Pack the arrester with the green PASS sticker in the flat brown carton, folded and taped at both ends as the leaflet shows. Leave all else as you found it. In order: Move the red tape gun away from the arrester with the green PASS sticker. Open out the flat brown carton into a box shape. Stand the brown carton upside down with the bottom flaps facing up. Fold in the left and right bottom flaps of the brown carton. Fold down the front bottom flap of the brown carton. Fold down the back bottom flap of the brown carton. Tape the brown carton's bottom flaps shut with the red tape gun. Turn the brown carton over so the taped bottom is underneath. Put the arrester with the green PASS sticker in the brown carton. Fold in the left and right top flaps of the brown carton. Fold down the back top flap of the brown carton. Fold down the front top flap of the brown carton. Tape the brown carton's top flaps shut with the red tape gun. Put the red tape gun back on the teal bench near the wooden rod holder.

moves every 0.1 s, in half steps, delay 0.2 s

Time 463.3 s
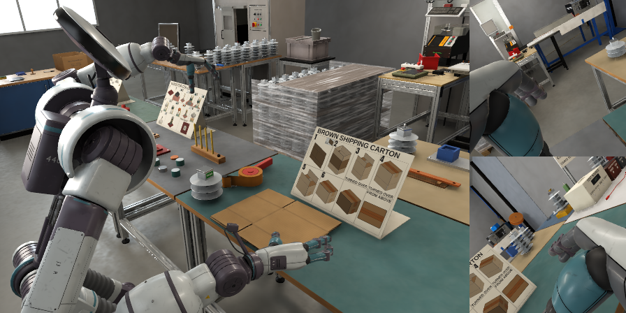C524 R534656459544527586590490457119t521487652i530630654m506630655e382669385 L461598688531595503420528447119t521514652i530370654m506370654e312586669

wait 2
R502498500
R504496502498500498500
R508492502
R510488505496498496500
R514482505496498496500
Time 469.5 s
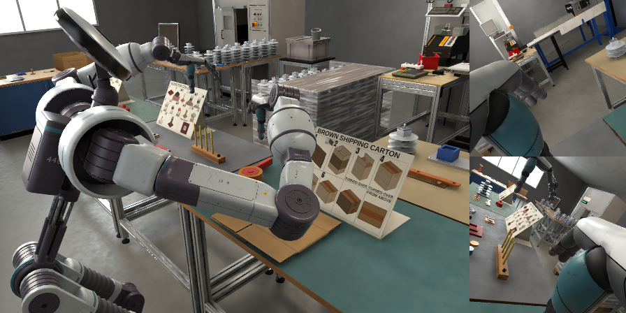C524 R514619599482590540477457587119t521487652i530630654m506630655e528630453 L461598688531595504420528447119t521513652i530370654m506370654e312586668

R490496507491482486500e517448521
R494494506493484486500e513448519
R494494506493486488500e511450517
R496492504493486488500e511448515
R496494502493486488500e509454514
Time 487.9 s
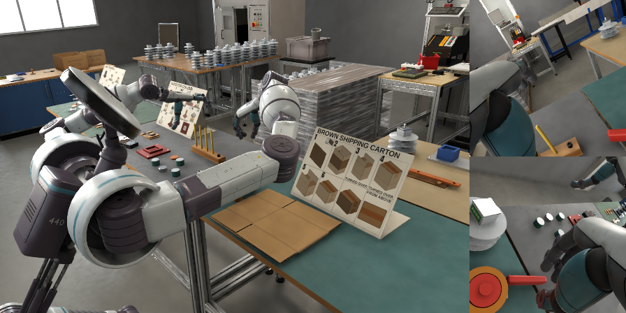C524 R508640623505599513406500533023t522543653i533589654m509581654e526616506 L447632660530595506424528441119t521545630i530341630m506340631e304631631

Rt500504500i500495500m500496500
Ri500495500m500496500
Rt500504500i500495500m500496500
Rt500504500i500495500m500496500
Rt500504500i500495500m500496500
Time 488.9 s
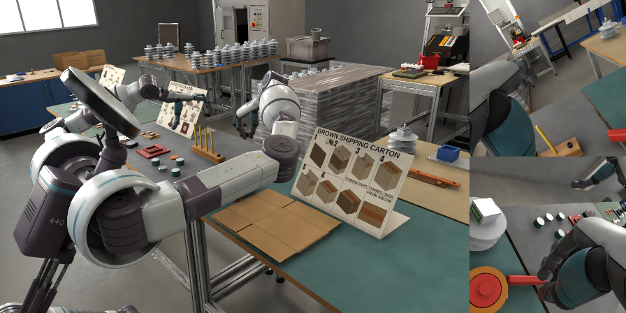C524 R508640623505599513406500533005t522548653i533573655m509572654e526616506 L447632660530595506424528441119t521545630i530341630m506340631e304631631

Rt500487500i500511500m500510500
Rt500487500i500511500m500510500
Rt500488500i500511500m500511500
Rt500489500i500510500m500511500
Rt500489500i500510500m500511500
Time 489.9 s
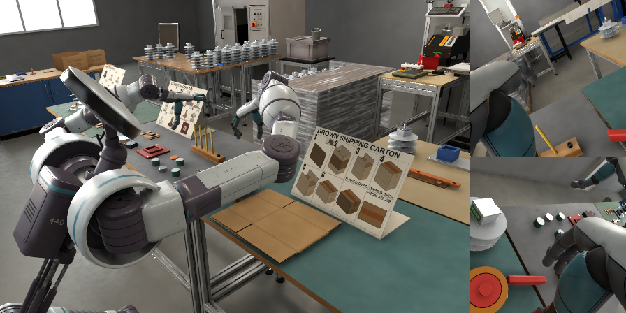C524 R508640623505599513406500533072t521512654i534604655m509605654e526616506 L447632660530595506424528441119t521545630i530341630m506340631e304631631

Rt500489500i500510500m500511500
Rt500491500i500510500m500511500
Rt500491499m500510500
Rt500491498i500506500m500510500
Rt500493499i500504500
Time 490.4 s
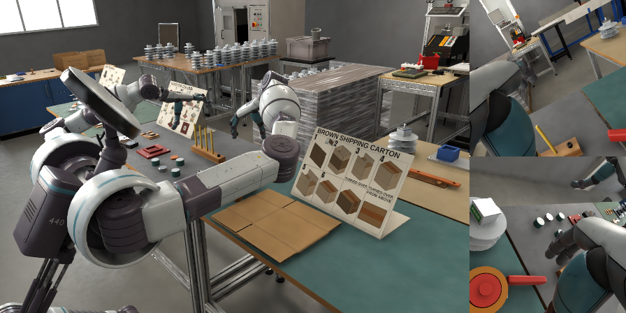C524 R508640623505599513406500533107t521495654i534622655m509622654e526616506 L447632660530595506424528441119t521545630i530341630m506340631e304631631

Ri500503499
Rt500498500i500503499
hold
hold
R491536486498496500500
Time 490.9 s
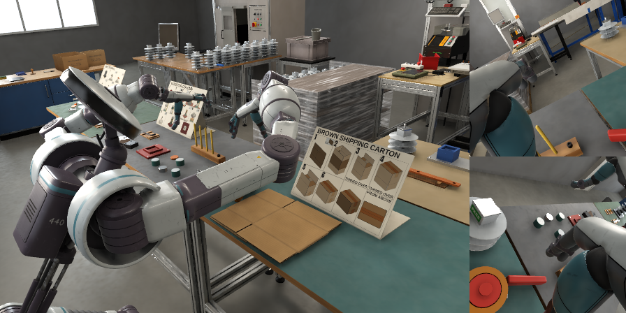C524 R508640623505599513406500533119t521486652i534627655m509630654e526616506 L447632660530595506424528441119t521545630i530341630m506340631e304631631

R484572469498492500500
R478598459496490502500e524558461
R480594461498490502500
R478594463496490502500
R480594465496492502500
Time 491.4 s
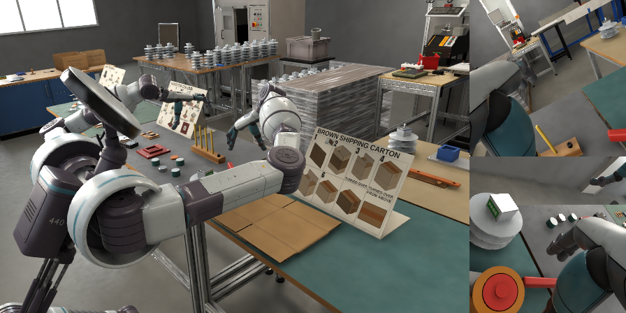C524 R505654617504599512404501528119t521486652i534629654m509630654e529624501 L447632660530595506424528441119t521544630i530341630m506340631e303631631

R485590477498494502500e507548478
R493584488
R498572496
R500562498
R500554500
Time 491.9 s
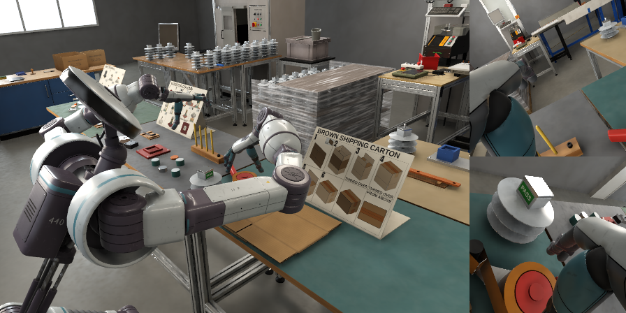C524 R501676611503599511403500523119t521486652i534629654m509630654e531636495 L447632660530595506424528441119t521545630i530341630m506340631e303631631

R500548500e498520500
R500530500
R500510500
hold
R500500500
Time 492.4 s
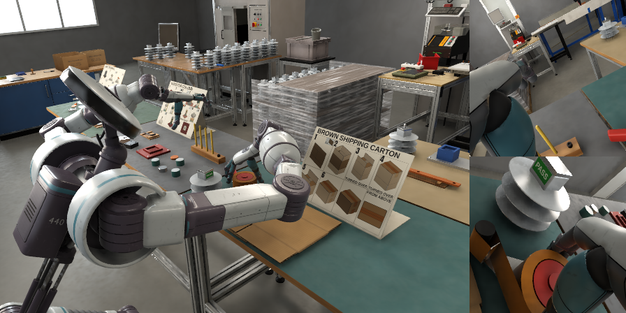C524 R501687611502599510403500523119t521486652i534629654m509630654e531643494 L447632660530595506424528441119t521545630i530341630m506340631e303631631

hold
Rt500505501i500496501m500496500
Rt500507502i500495501m500495500
Rt500502501i500501500m500495500
Rm500495500
Ri500502499m500495500
Rt501500500m500495500
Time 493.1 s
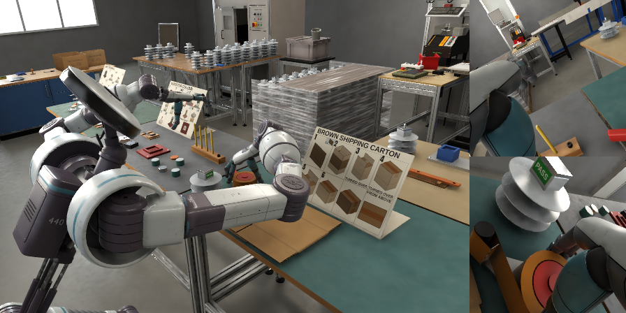C524 R501687611503599511403500523118t521488652i534627654m509624654e531643494 L446632660530595506424528441119t521545630i530341630m506340631e303631631

Rm500495500
R502500502498502500500m500495500
R508500506500514500500i500503499m500495500
R515500513500526500500m500495500
R519500515500534500500t500509502i500501500m500498500
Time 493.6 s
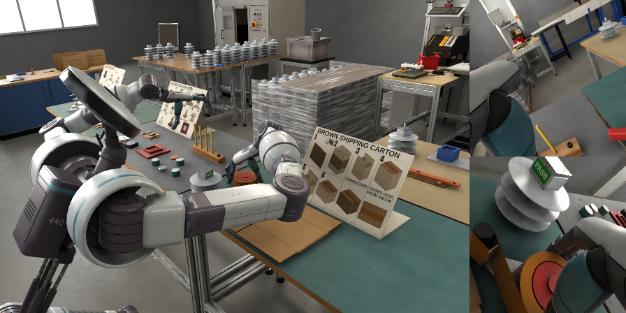C524 R501687611503599510403500524114t522487652i534625655m509617654e531643494 L446632660530595506424528441119t521545630i530341630m506340631e303631631

R519500515500536500500t500519504i499495501m500494500
R517500511502536500500t500528504i499490502m500488499e513492475
R516500509502536500500t500527503i499489502m499484499
R514500507502536500500m499481499
R514500505502536500500t499523502i500491502
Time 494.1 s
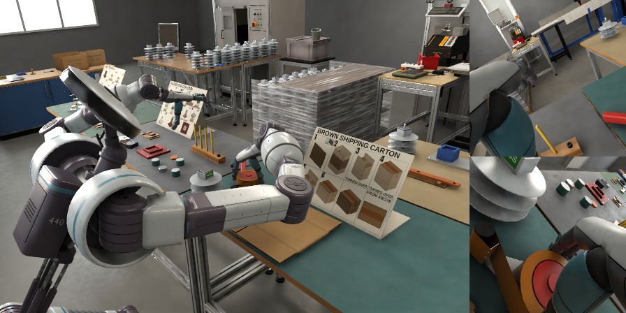C524 R506687614505599509414500551104t522496654i533622656m509618654e533643490 L446632660530595506424528441119t521545630i530341630m506340631e303631631

R514500505502536500500m500481499
R514500505502536500500
R514500505502534500500e511482477
R514500505502532500500e509482482
R508500502502522500500
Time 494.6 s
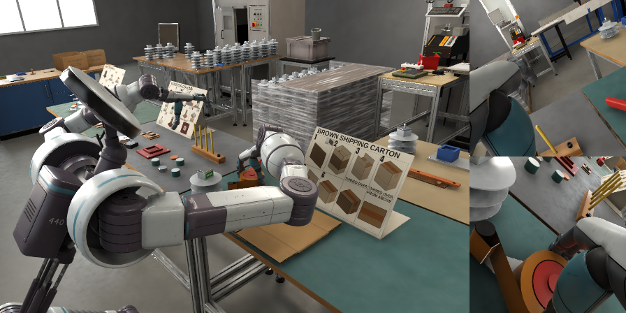C524 R509687616508599506434500576103t522496654i534621656m509617654e535641485 L446632660530595506424528441119t521545630i530341630m506340631e303631631

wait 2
R500500500
Rt498523502
Rt499511502i500496501m500491500
Rt501500500i500499500m500499500
Rt500499500i500501500m500501500
R500500500
Rm500501500
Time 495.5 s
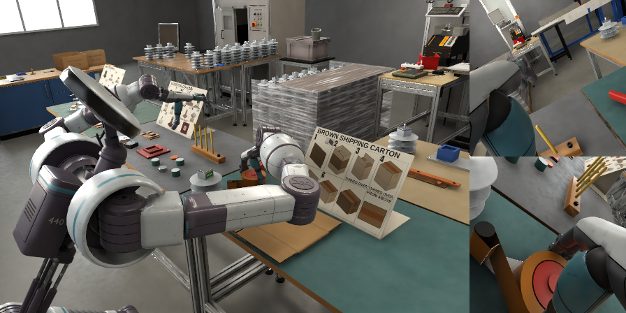C524 R510687616509599506444500583106t522494654i534622656m509618655e537638482 L446632660530595506424528441119t521545630i530341630m506340631e303631631

Rt500501500i500499500m500501500
Rt500497500i499500500m500505500
Rt500494499i500503499m500510500
Rt500494498i500505498m500510500
Rt500495498i500505498m500506500
Rt500498499i500503499
hold
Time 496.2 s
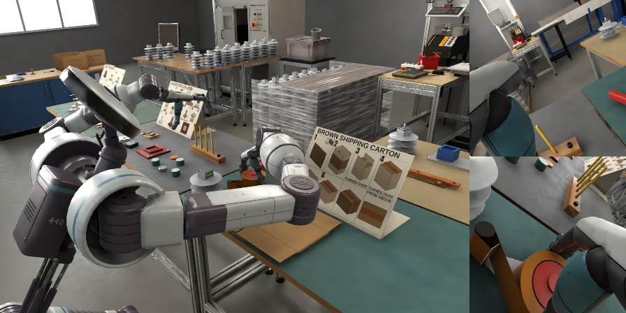C524 R510687616509599506444500583119t521488652i534627655m509629655e537638482 L447632660530595506424528441119t521545630i530341630m506340631e303631631

Rt500501501
hold
hold
hold
hold
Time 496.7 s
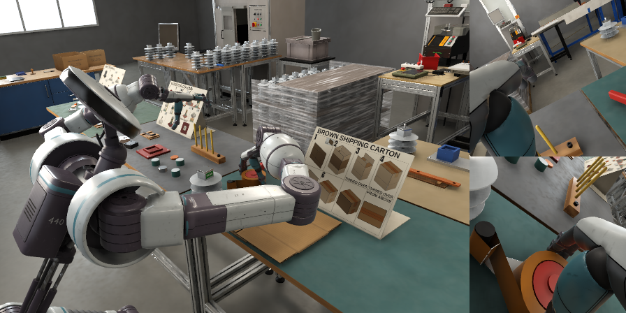C524 R510687616508599506444500583119t521486652i534630654m509630655e537638482 L447632660530595506424528441119t521545630i530341630m506340631e303631631

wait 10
R500462500498500500500
R502426502498498500500
R505418518498488500500
R506448536496478504500
R511470551494470506500e468482578
R513480557494468506500
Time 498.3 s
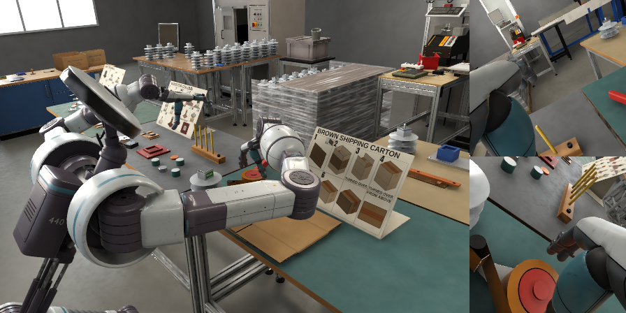C524 R511676617509599506442500581119t521486652i534630654m509630655e536634484 L447632660530595506424528441119t521545630i530341630m506340631e304631631

R513484555494468504500
R511484555494468504500
R513482555494466504500
R509484551494468504500
R504492534496480502500
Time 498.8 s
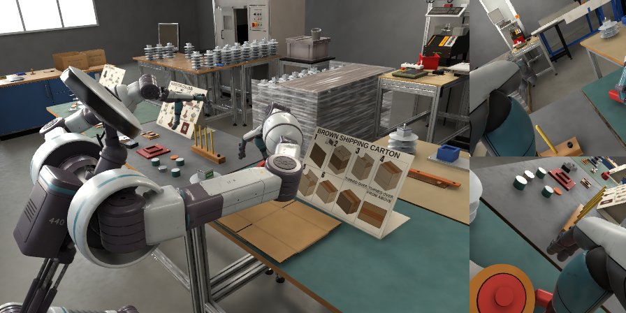C524 R514671630502600503422500563119t521486652i534630654m509630655e526631506 L447632660530595506424528441119t521545630i530341630m506340631e304631631

hold
hold
hold
hold
hold
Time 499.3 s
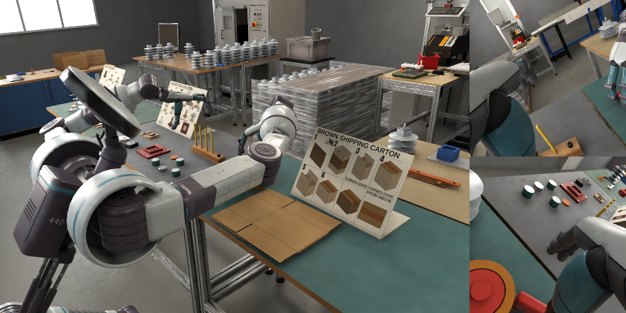C524 R515669637500600500413500550119t521486652i534630654m509630655e514627521 L446632660530595506424528441119t521545630i530341630m506340631e304631631

hold
hold
hold
hold
hold
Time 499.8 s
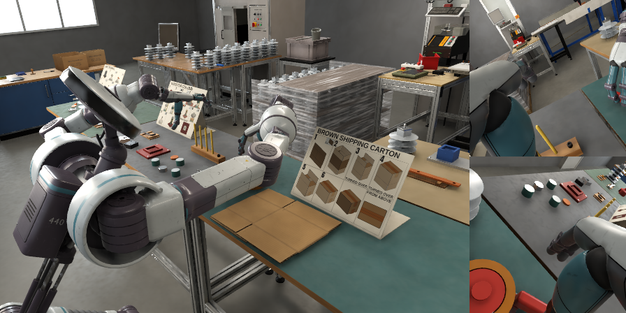C524 R515669637500600500413500550119t521486652i534630654m509630655e515627521 L446632660530595506424528441119t521545630i530341630m506340631e303631631

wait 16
R502518500t500507502i500494501m500497500
R504536498500502500500t500511502i500491501m500494500
R506548498500504500500t500513501i500489501m500491500
R508548500t500511500i500490500m500490500e504518494
R504546500500502500500t500509500i500490500m500490500
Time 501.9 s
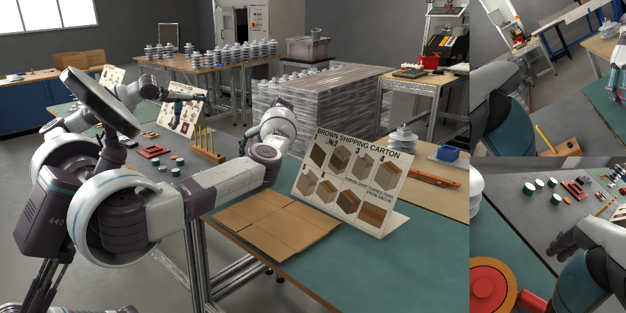C524 R515673637500600500414500551109t522495654i534622655m509626655e515631520 L446632660530595506424528441119t521545630i530341630m506340631e303631631

R502544500500502500500t500509500i500490500m500489500
R500540498t500510500i500490500m500489500
R502534500t500510500i500490500m500489500
R502530500t500509500i500490500m500490500
R500528500t500509500i500489500m500490500
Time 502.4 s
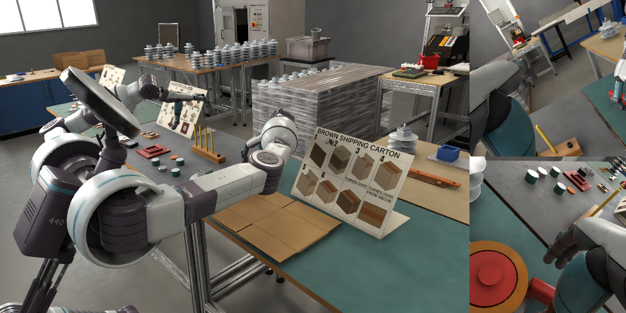C524 R516683637500600500415500553079t522509654i534607655m509610655e515635519 L446632660530595506424528441119t521545630i530341630m506340631e304631631

R498518500t500509500i500489500m500489500
Rt500508500i500489500m500489500
Rt500509500i500494500m500489500
Rt500510500i500494500m500495500
Rt500504500m500495500
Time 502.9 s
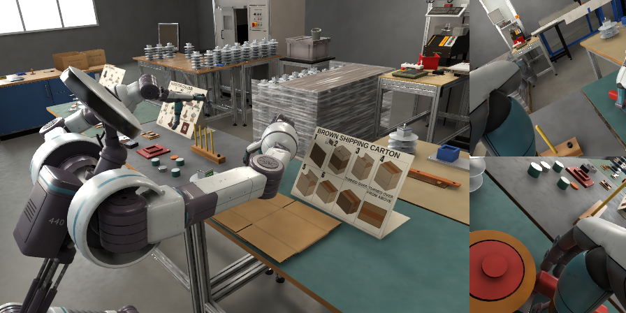C524 R516689637500600500415500553048t522523654i534589655m509593655e515638519 L447632660530595506424528441119t521545630i530341630m506340631e304631631

Rt500504500m500496500
Rt500503499i500497499m500497499
Rt500502500i500498500m500499500
Rt500504500i500495500m500496500
Rt500504500m500496500
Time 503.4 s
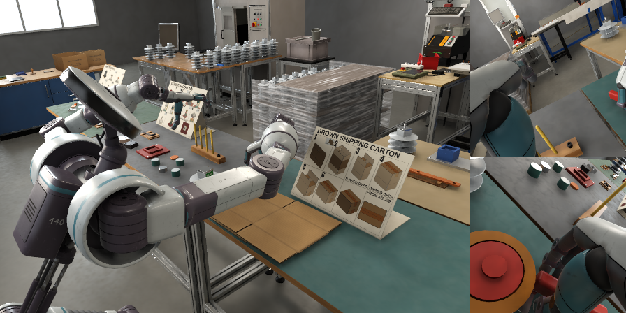C524 R516688637500600500415500553030t522533653i534582654m509584654e515638519 L447632660530595506424528441119t521545630i530341630m506340631e304631631

Rt500505500i500499500m500495500
Rt500505500i500501500m500495500
Rt500505500m500495500
Rt500502500m500501500
Rt500509497i499494499m500495498
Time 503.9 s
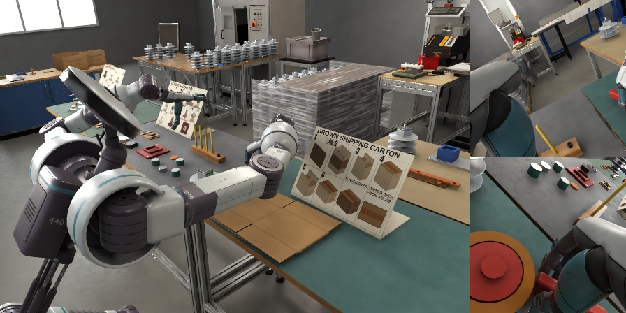C524 R516688637500600500415500552021t522539654i534580655m509578655e515638519 L446632660530595506424528441119t521545630i530341630m506340631e304631631

Rt501519494i499489497m500490496
Rt502525491i498487496m499486494
hold
Rt502525491i498488496
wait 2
R500474496512502493500
R499450488525502483500
R499432480533502478500e569486407
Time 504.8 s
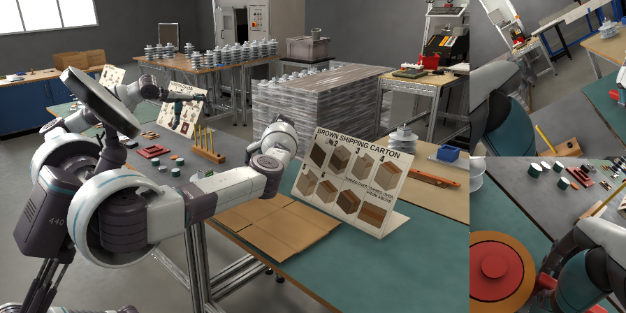C524 R516689637500600500415500552017t521541653i533578654m509578654e515638519 L447632660530595506424528441119t521545630i530341630m506340631e304631631

R493430478535500480500e561482411
R489432477533500480500
R485440475533502480500
R483442471533502480500
R484444467533500480500
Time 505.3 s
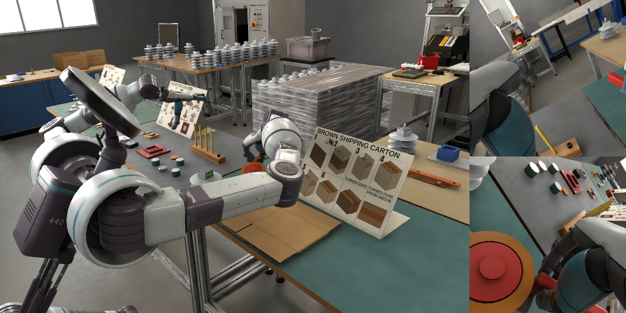C524 R516674634517596525416501554017t522541653i533577654m509577654e529635500 L447632660530595506424528441119t521545630i530341630m506340631e303631631

R480446463533500480500
R480452463531502480500e528492425
R480456459531504480500e526490425
R484458457531504480500e522494427
R484460453531506480500e520500425
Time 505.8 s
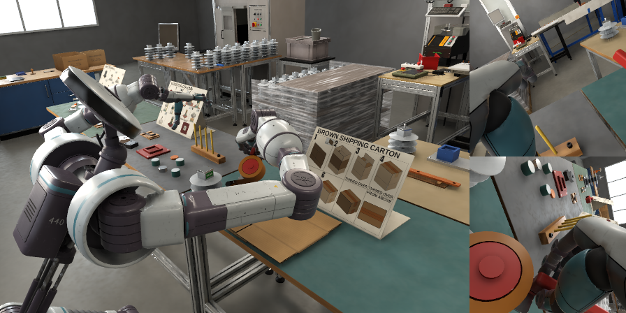C524 R512659626536578551417501556017t522541653i533578654m508577654e539633476 L447632660530595506424528441119t521545630i530341630m506340631e303631631

R484462451529508479500
R481470449529508477500
R478474451529506477500
R476480451529506477500
R477478449529508475500
